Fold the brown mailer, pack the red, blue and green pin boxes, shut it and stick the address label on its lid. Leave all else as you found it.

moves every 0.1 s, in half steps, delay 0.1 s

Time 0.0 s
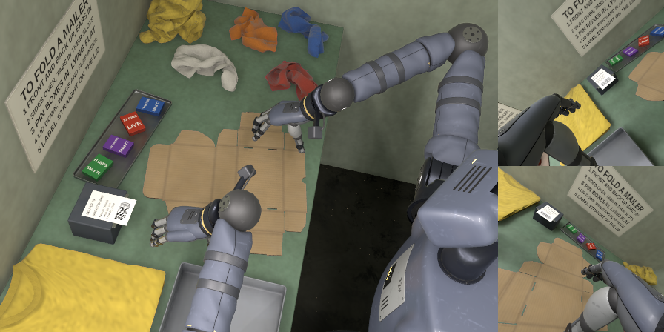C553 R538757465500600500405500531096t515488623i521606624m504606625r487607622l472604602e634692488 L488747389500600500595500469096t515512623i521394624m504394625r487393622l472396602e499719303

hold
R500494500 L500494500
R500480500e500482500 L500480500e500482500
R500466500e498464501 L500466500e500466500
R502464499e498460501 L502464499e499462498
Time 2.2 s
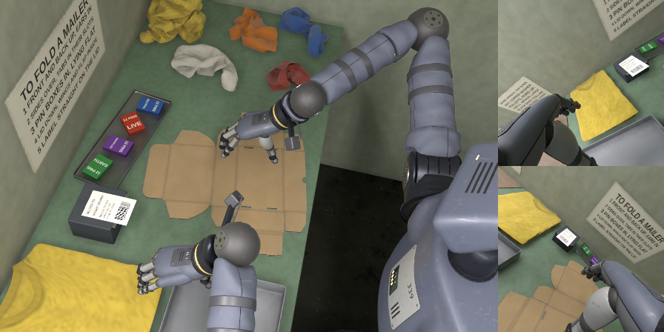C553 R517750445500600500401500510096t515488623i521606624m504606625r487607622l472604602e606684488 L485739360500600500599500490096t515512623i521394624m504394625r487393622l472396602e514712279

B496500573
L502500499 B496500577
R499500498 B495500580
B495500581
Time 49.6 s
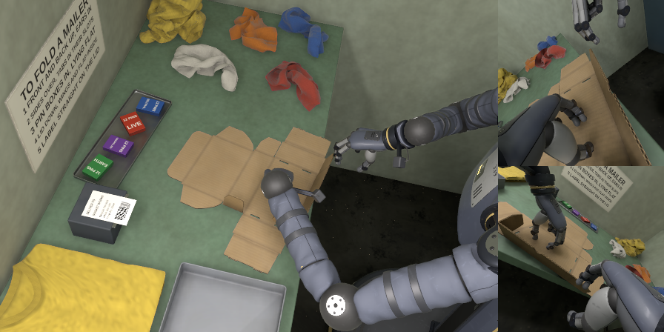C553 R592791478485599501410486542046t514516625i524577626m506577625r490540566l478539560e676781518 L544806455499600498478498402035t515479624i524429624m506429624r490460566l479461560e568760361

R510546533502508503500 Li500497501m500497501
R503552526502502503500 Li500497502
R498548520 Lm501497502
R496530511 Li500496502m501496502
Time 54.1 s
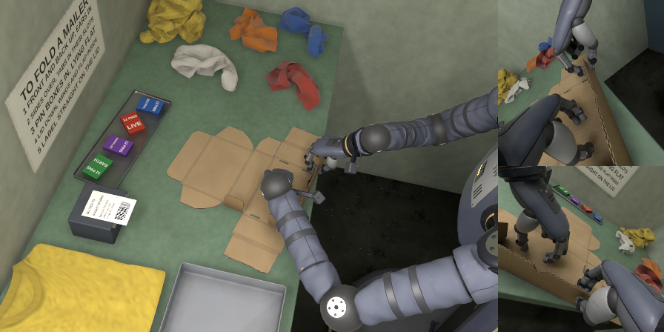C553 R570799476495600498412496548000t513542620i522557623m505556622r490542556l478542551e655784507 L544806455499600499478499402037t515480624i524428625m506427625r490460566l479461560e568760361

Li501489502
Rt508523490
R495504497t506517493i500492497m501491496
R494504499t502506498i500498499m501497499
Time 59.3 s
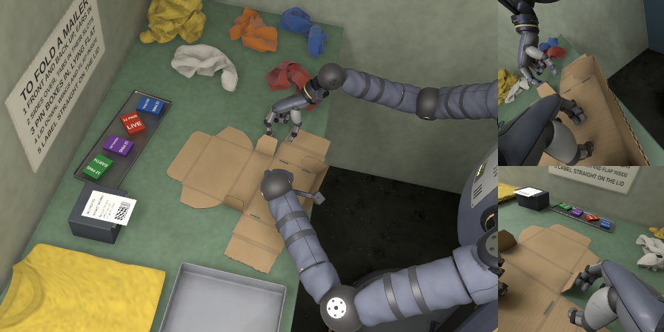C553 R544796501496592461403506523038t515521624i526575626m507572625r490540566l478539560e646773519 L544806455499600499478499402037t515478624i524427625m506427625r490460566l479461560e568760361

R478506472515474506500i499500500
R478512472521472507500i499499500
R479516473524472504500i499498500 Lm500502501
R480520475522474503500 Li501487502
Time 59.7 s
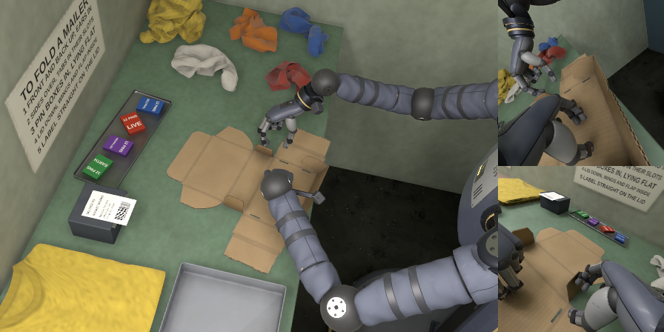C553 R540797495498596472400499504037t515521624i525575625m507572625r490540566l478539560e641771518 L544806455499600499478499402037t515478624i524427625m506427625r490460566l479461560e568760361

R481522476521472501500i499498500
R482526481521472501500
R482528484518472501500i500498500
R486530488514474502500
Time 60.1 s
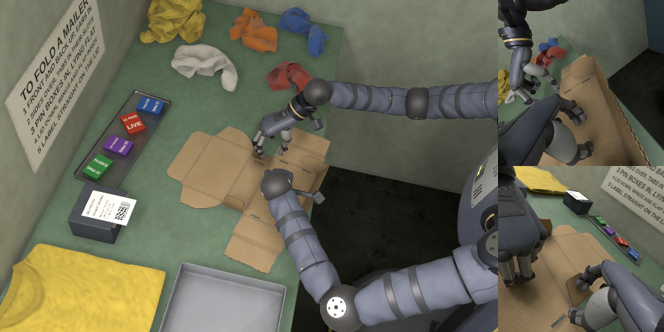C553 R537801490501599489401499483036t515521624i524573625m507572625r490540566l478539560e636769516 L544806455500600500478499402036t515478624i524428626m506428626r490460566l479461560e568760361

R488526491508478501500 L499536493
R492520496506484501500
R494512502503490500500 Lt500501500i501486501
R499502508500488497500i500503501 Lm499501500
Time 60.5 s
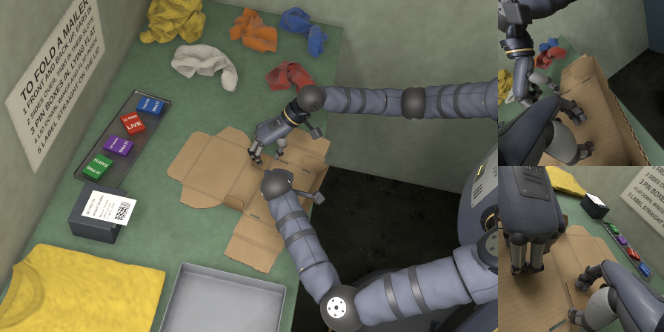C553 R536804489500600495405499469035t515521624i524570625m507572625r490540566l478539560e634768516 L544806455500600500478500402036t515478624i524428626m506428626r490460566l479461560e568760361

R500490516500480497500
R500476526502472499500i500502501
R502470534503468500500 Lm500501500
R505474542503466500500
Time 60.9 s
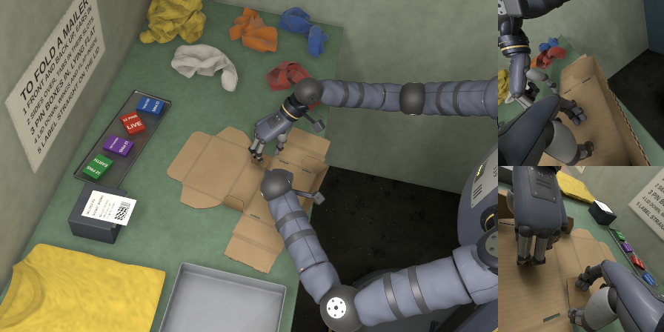C553 R536800492501600497412500453036t515521624i524573626m507572625r490540566l478539560e632764519 L544806455500600500478500402036t515478624i524427625m506428625r490460566l479461560e568760361

R506482543500464500500i500500499
R505490542498468501500i500499499
R503494536498470501500
R498486527498472497500 Li502487501
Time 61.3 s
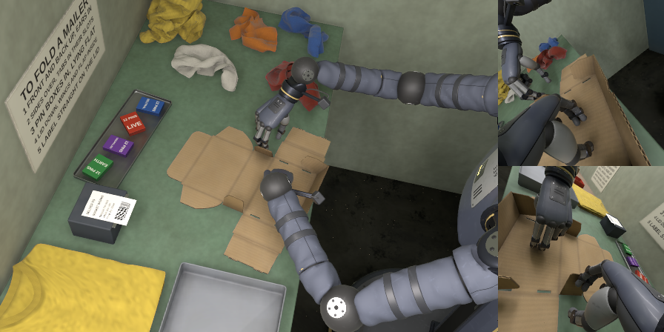C553 R538796500501600498425499434036t515521624i524573625m507572625r490540566l478539560e631760522 L544806455500600500478500402036t515478624i524427625m506428625r490460566l479461560e568760361

R492474516495472494500 Lm501501500
R483474498491470492500
R476480483490468490500
R473492473491470492500 Lt499502500i501487501
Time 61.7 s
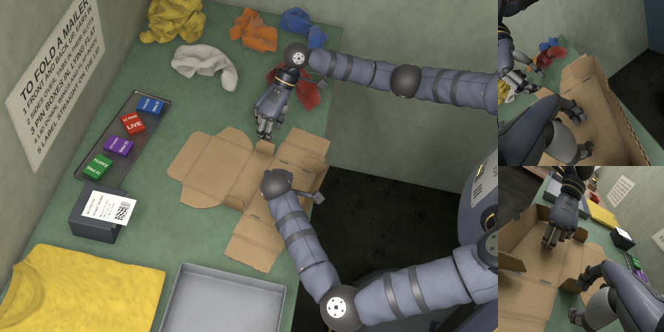C553 R538791503505600494441498419036t515521624i524572625m507572625r490540566l478539560e624753521 L544806455500600499478499402036t516478624i524427625m506428625r490460566l479461560e568760361

R473504473492476493500
R482510484496486495500
R492506496 Lm500500501
L501534494
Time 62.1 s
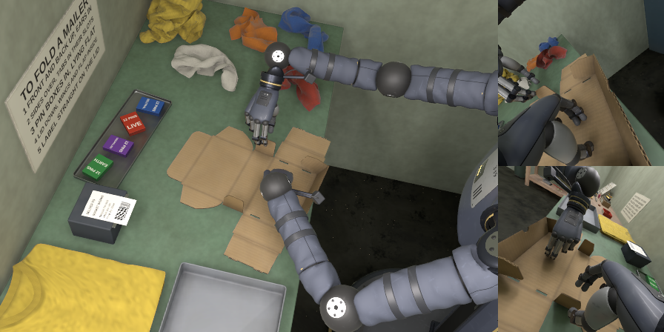C553 R534790497511599490456496410036t515521624i524572625m507572625r490540566l478539560e612745512 L544806455500600499478499402036t516478624i524427625m507428625r490460566l479461560e568760361

Li500488502
Lt498502501
hold
R496510501t500502500i500499500m500499500
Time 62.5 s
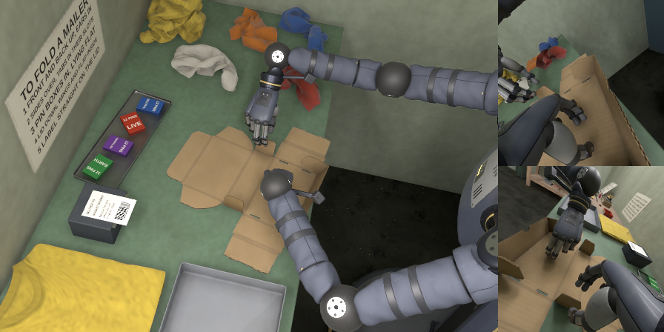C553 R534790497511599490456496410036t515521624i524572625m507572625r490540566l478539560e612745512 L544806455500600499478499402037t515479624i524427625m506428625r490460566l479461560e568760361

R494518499t500508499i500496500m500496499r500500498l500500499 Lm500499500
R494524499t499504500i500495500m500496500r500501500l501500500 Lt499502500
R492528499t500501500i500499500m500499500r500500501
R493526501t501508499i499496499m500495499r500500499l500500499 Lt500502500
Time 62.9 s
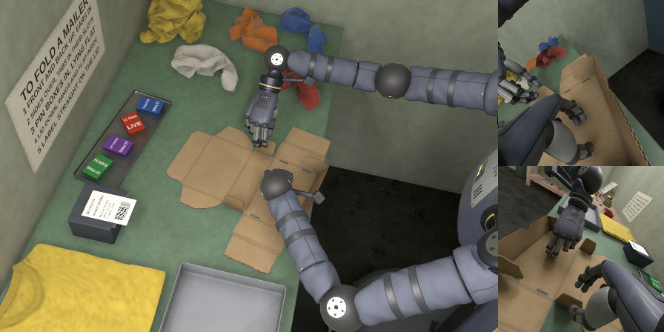C553 R534793497511599490456496410028t515526624i524569625m507569625r490540565l479539559e612745512 L544806455500600499478499402036t514479625i524427626m506428625r490460566l479461560e568760361

R493520501t500501500i500497500m500497500r500500501l500499500 Li501488501
R496516501t500502500i500496500m500496500l500499500
R496510501502498499500t499501501i500497501m500496501r500500501l500500501
R497508502i500496500m500496500
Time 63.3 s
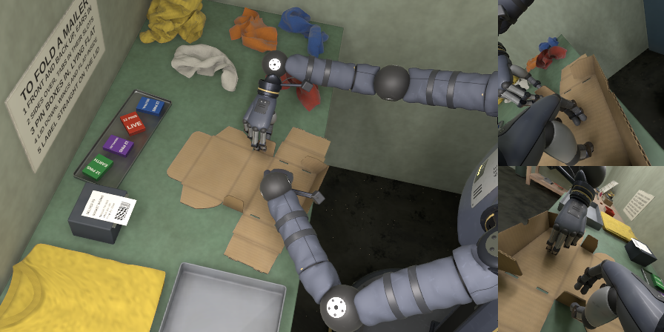C553 R533797496511599490456496410022t516529624i524565625m507565625r490540566l479538559e611745510 L544806455500600499478499402037t514479625i524427625m506428625r490460566l479461560e568760361

R495506504502498499500t500503500i500495500m500495500 Li501489501
R497506505502496499500t500504500i500495500m500495500 Lt500501500
R497504502503496498500t500504500i500495500m500495500
R497506502t500504500i500495500m500495500
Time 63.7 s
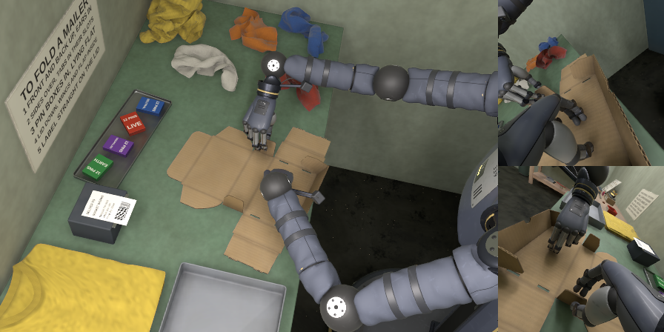C553 R533797496512599492458498409013t515532624i523560625m507560625r490540566l479539560e610744509 L544806455500600499478499402037t515479624i524427625m506428625r490460566l479461560e568760361

R497506502502498499500t500504500i500495500m500495500
Rt500504500i500495500m500495500 Lt501501500
Rt500504500i500495500m500496500
R497504502502500503500m500499500 Li501490502
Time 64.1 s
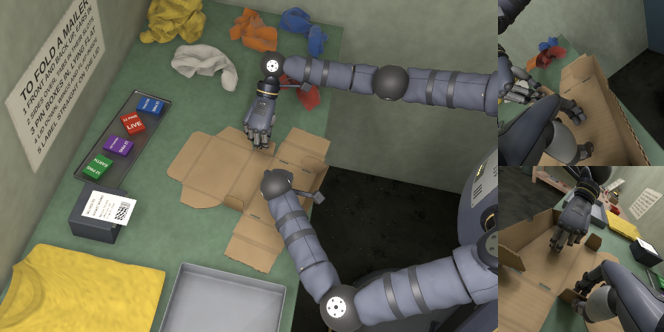C553 R533797497513599494460500409002t515536624i524554626m507553626r490540566l479539560e609744508 L544806455500600499478499402037t515479624i524427625m506428625r490460566l479461560e568760361

R503502500506500511500t501513495i498494497m499494496r500500498l500500498
R509500498509500518500t503526488i497488494m498488492r500500497l501500497 Lm499499501
R515496496510500525500t505534481i496484491m498484489r500500497
R519494492512500531500t505532483m500484491r500500497l501501497
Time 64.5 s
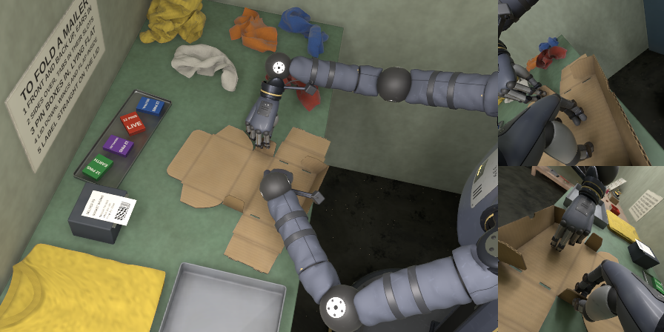C553 R534797496505600499460500409000t515539624i523552625m505552625r490540565l479539558e616750513 L544806455500600499478499402037t515479624i524427625m506428625r490460566l479461560e568760361

R521494491515500532500t505532483i496484492m501484491r500500497e573542542
R520496490515500532500i498483492r500500497l500500498e567532537 Lt501500501
R521498491513500533500r500500497l500500498 Lm500498501
R524500491513500533500 Lt501499500
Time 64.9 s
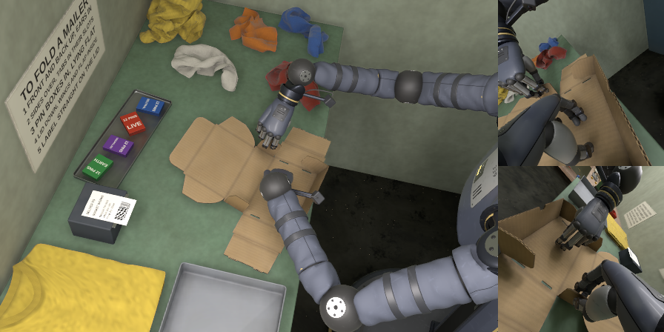C553 R538796495480598509459500409000t515539624i525551625m505551625r490540561l479540555e631760522 L544806455500600500478500402037t515479624i524428625m506428625r490460566l479461560e568760361

R523502490515500532500r500501497l500501498 Lm501499501
R523506490515500532500
R523508490515500532500
R523510490512500529500r500501498l500501498 Li500490501
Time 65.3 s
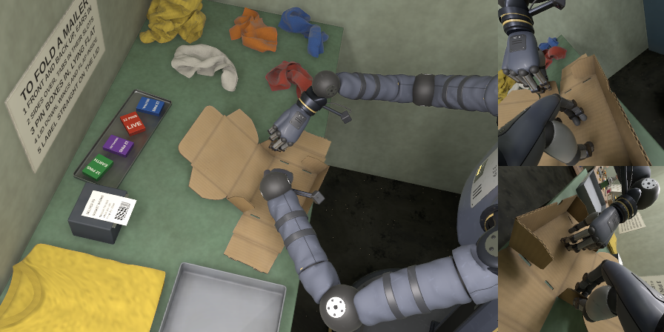C553 R542795493454586521459500409000t514540623i523551625m505552625r490541558l479541553e648767527 L544806455500600500478500402036t515479624i524427626m506428625r490460566l479461560e568760361

R523514490511500524500
R521518491509498518500
R521522491507498512500r499502499 Li499490501
R522528493504500505500
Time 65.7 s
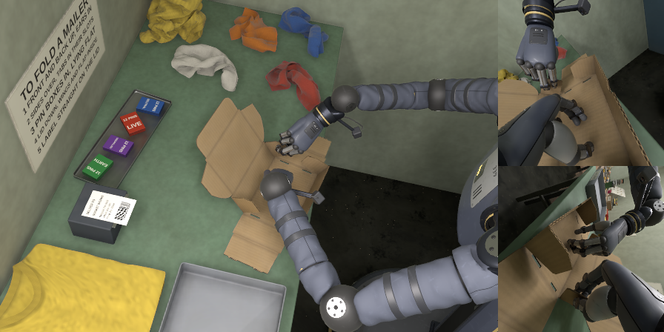C553 R546796491440575526460500409000t514540623i523551625m505551625r490542556l478541551e656770527 L544806455500600500478499402037t515479624i524427625m506428625r490460566l479461560e568760361

R522532493501500502500
R519534495
R518538496 Lt500500501
R516538498499502496500 Lt500500501i499491501
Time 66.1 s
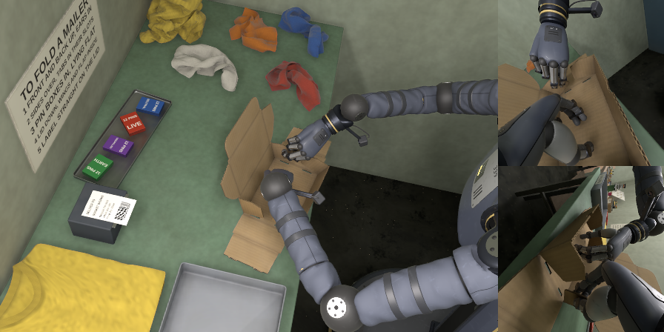C553 R551799489435571528460499408000t513539623i523551625m505551624r490543556l478541551e663773527 L544806455500600500478499402036t515479624i524427625m506428625r490460566l479461560e568760361

R512538499
R506532501t508533483 Lt500501500
hold
Li500492501
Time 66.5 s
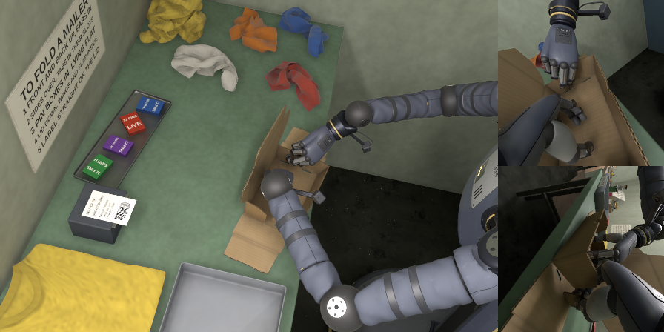C553 R553802488434570528460499408000t512539623i523551625m505551624r490543556l478541551e665774526 L544806455499600499478499402036t515478625i523427625m506428625r490460566l479461560e568760361

Li500492502
Rt510533482m500486492 Lm501498501
L498528494
L498518497493498501500t501501499
L500502497494492499500t501502500i500490501m500496500e495492494
L502478496497484500500t500502500
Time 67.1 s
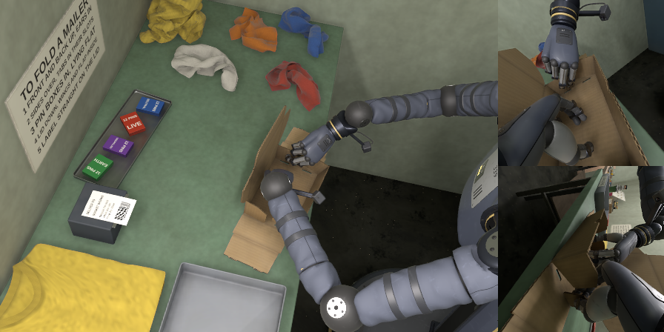C553 R553802488434570528460499408000t512539623i523550625m504551623r490543556l478541551e665774526 L544806455500600499479499402037t515479625i523427626m507427626r490460566l479461560e568760361

L501454492500478500500t500504500i501490499m500496499
L498438484504472499500i500502499m499498500
L493440478506468498500t500505500i500503499m499497500
L486448473505466496500
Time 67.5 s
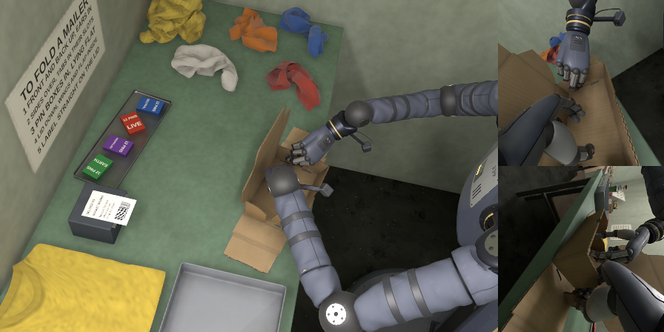C553 R553802488435570528460499408000t512539623i523550625m504551623r490543556l478541551e665774526 L545795452501600500497500400048t515483624i524418626m506422625r490460566l479461560e567757353

L484460470506468495500t500505500i500499500m500496500
Rt511534482m501486493 L485474468508468494500i500498500
L489488470509468493500t500505500i500496500m500495500
L493498475510470490500
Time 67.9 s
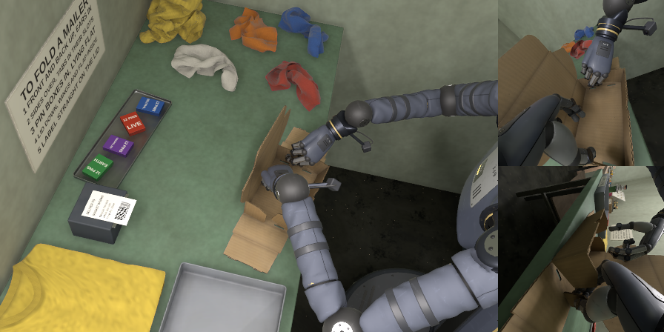C553 R553802488435570528460499408000t512539623i523550625m504551623r490543556l478541551e665774526 L543787446503600506519505402054t515488624i523419626m506419626r490460566l479461560e568756346

L496502478511470489500t500505500i500495500m500495500
Ri496483491m501486494 L498504478511470489500
L498504478513468490500t500505500i500495500m500496500
L498504481513468490500
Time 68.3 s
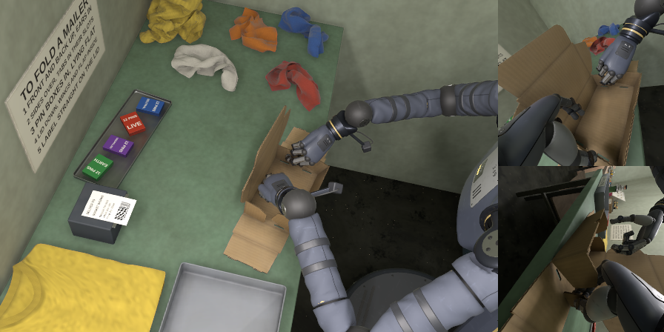C553 R553802488435570528460499408000t512539623i523550625m504551624r490543556l478541551e665774526 L542787441509598516542511410065t515493624i523413626m506413626r490460566l479461560e573758338

L498502481511470489500t500505500i500496500m500495500
L496502482511470489500
L496502482511470489500t500505500i500496500m500495500
L498502484511470489500
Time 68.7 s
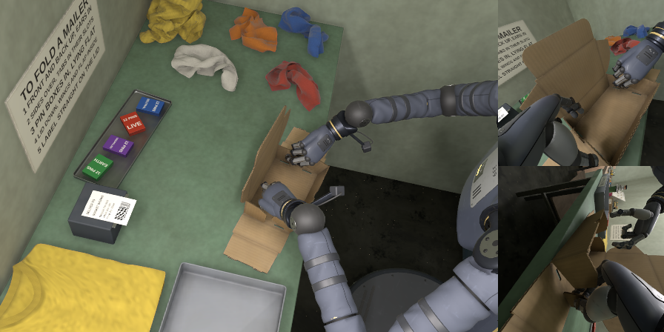C553 R553802488435570528460499408000t512539623i523550625m504551624r490543556l478541551e665774526 L542787437511596527563514424074t515498624i524409626m506408626r490460566l479461560e579761331

L500504484513470487500t500504500i500495500m500496500
Rt512534482 L503504485517474486500
L506506485520478484500t500504500i500496500m500496500
L509506485522480483500
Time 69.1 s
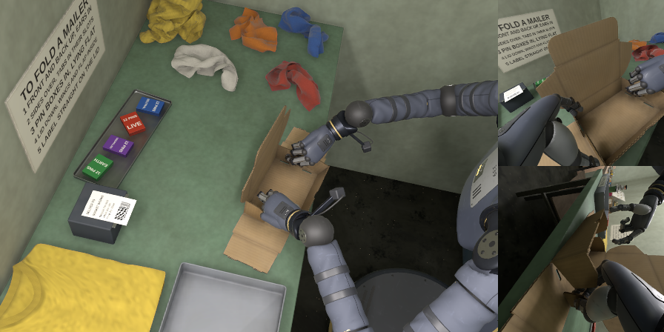C553 R553802488434570528460499408000t512539623i523550625m504551624r490543556l478541551e665774526 L543787433512591540579515441084t515503624i524403626m506404626r490460566l479461560e585764326

L510508487522480483500t500504500i500497500m500496500
L509510488522480483500
L510512490522480483500t500503499i500497499m500496499
Rt512534481i495482490 L509514493524480481500m500497500e542516482
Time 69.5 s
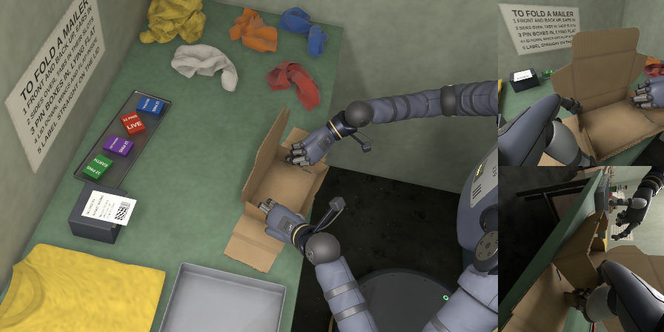C553 R553802488434570528460499408000t512539623i523550625m504551624r490543556l478541551e665774526 L546788431516579559590513459094t515508624i524399626m506399626r490460566l479461560e596769320

L505518496522482486500t500503499i500497499m500497500
L501526502516486488500
L493528508509492493500
L482526516505496496500
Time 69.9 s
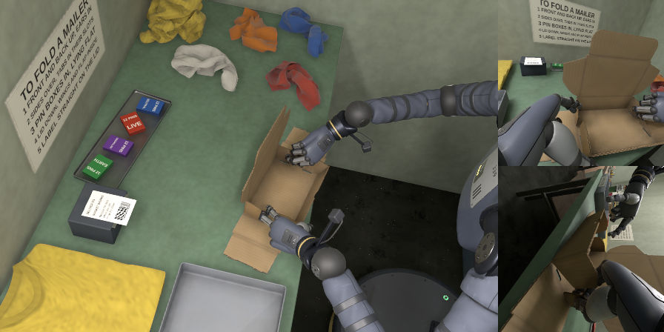C553 R553802488434570528460499408000t512539623i523550624m504551624r490543556l478541551e665774526 L547791430516569571595508471096t515510623i524396625m506396625r490460566l479461560e602772319

L474520518
L469512519
L474508518
L483506521
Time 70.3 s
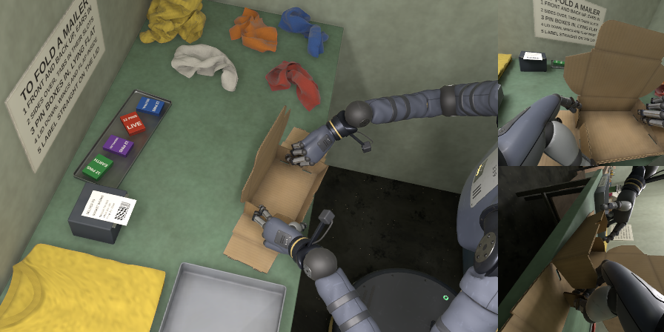C553 R553802488434570528460499408000t512539623i523550624m504551624r490543556l478541551e665774526 L542795433516567573596507473096t515512623i524396625m506396625r490460566l479461560e601774324

Rt513535481m501487494 L494510518t501498501
L500516513
L506520511t501497501
R502524503i495482490m498489495 L507522509
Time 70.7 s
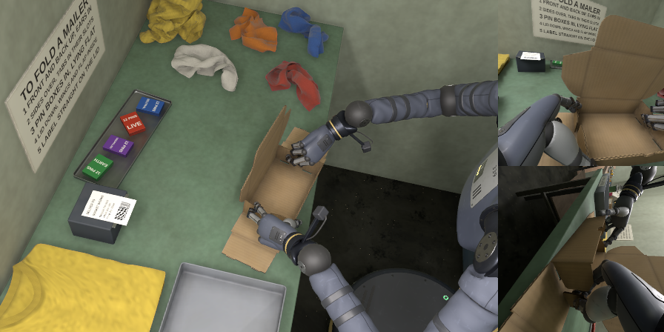C553 R553802488434570528460499409000t513539623i523550624m507550624r490543556l478541551e665774526 L540796436515567573596508473096t515512623i524396625m506394625r490460566l479461560e599776327

L507522509t500497501
Lm502505501
Rt513535481m499488494 Li496502500
Lt500499500i495502501m503507502
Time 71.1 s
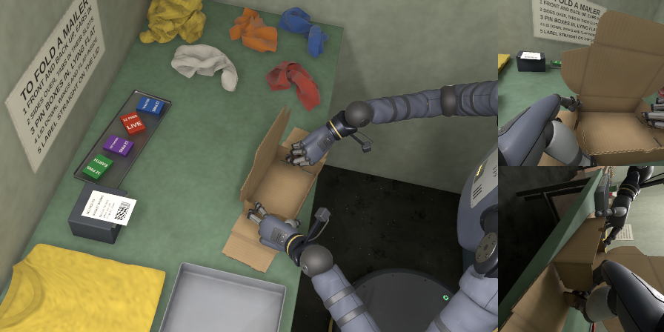C553 R553802488435570528460499409000t513539623i523550624m505551624r490543556l478541551e665774526 L541798437513566574596510474096t515510624i527394624m504391624r490460566l479461560e601777328

Li494503501m503508502
R501520504t506519493i497490496m497493497 Lm504508502
R498516501t499500500i499500500m499499500 Li493503501m504509502
R496512501t500499500i500501500m500501500
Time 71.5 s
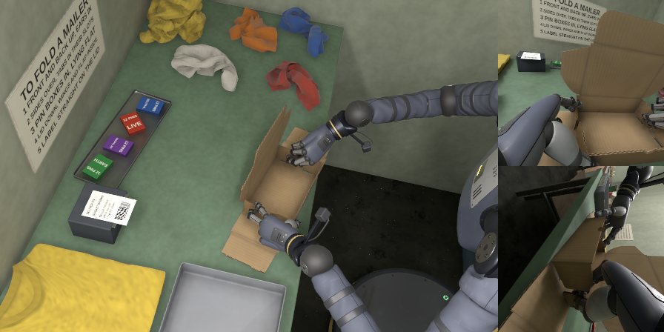C553 R553802488435570528460499409000t514538624i523550625m508551624r490543556l478541551e665774526 L541798437513566574596510474096t515509624i527395624m504392625r490460566l479461560e601777328

R495510504t500498500i501503500m500503500 Li492504501m505510502
R497504502t501498500i501504500m499504500 L505512503t500500499
R500496500496502495500t501493500i500510500m500510500r500499502l500499501 Li491504500m505510501
R508482497491508492500t502485500i500518501m500518501r501496503l501498505
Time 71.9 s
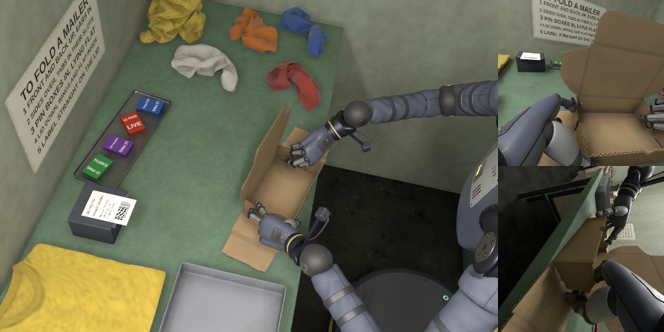C553 R553803488436572528459500409003t513535624i524553625m507553624r490543556l478541551e665774526 L541798437513566574596510474096t515510623i527396625m504393625r490460566l479461560e601777328

R515468493485514487500t502488500i500516501m500516501r500499505l501498505 Lt500498500i490504500m506511501
R522458493480518485500t501493500r500499504l501498504 Lt501495501i490505501
R525452493478520484500i500504500r500501505l500500504 Li489507501
R524458499479524483500 Li489508502
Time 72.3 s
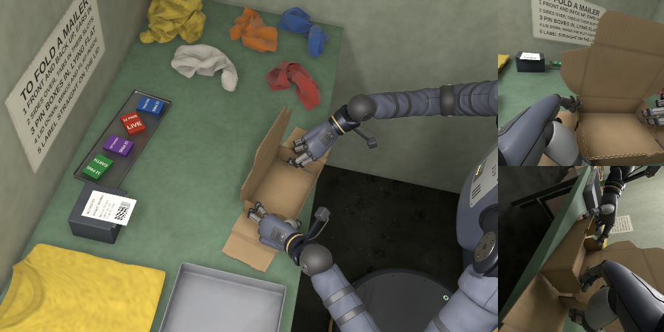C553 R557797487445580525451494413034t515522624i524571626m507571625r490541561l479539556e664774526 L541798437513566574596510474096t515509623i527397625m504394625r490460566l479461560e601777328

R522468508480526485500r500500503l500500503 Li488510502m507512501
R520480520485528487500 Li488511502
R521490530487530490500r500500502e515508493 Lt501497501i488511501m507511501
R520494535487532490500r500499501 Lm508510501
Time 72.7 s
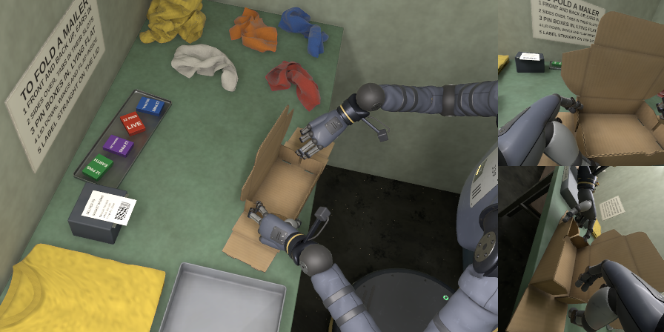C553 R563789488459589522434489426035t515521624i524572626m507572626r490541565l478539559e665774526 L541797437513566574596511473095t515508623i526400626m505396625r490460566l479461560e601777328

R518498536489532489500 Li487510501
R516500536490532490500 L506516501i487511501
R516504536490532490500 Lm508508501
R516506536490532490500 Li486510501m509508502
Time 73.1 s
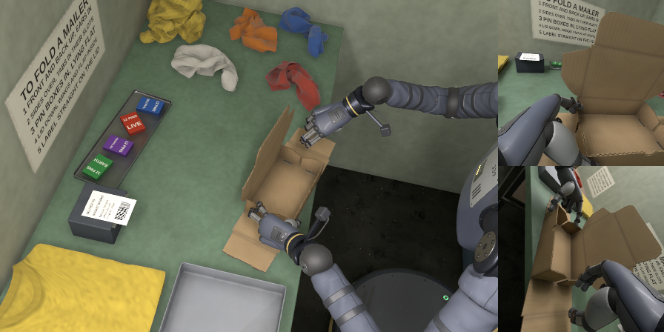C553 R567789496472593522417488445035t515521624i524572626m507572626r490540566l478539560e668776525 L541797437513566574596511473094t515508623i526401626m505397625r490460566l479461560e601777328

R514506535489532489500 Lt501498501i486511501m509507502
R513508533489532489500 Li485510501
R512512534490530490500 Lm510506501
R510514535490532490500 Lt501498500
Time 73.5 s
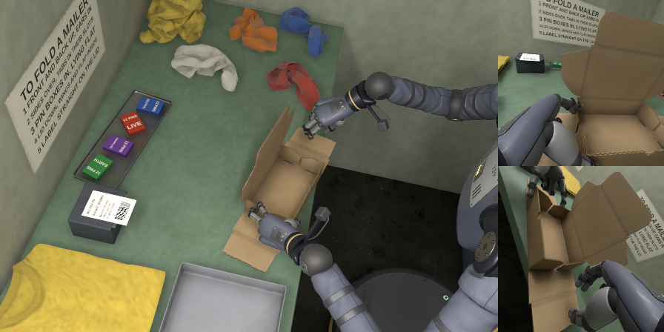C553 R571790503485597519406491467035t515521624i524572626m507572626r490540566l478539560e670777524 L540797437513566574596511473094t515508623i526402626m505398626r490460566l479461560e601777328

R510514535490532490500 Li484509500m510505501
R510516533490532490500 Lm511505501
R510518533487532490500 Li483509500m511504501
R507518532487532490500
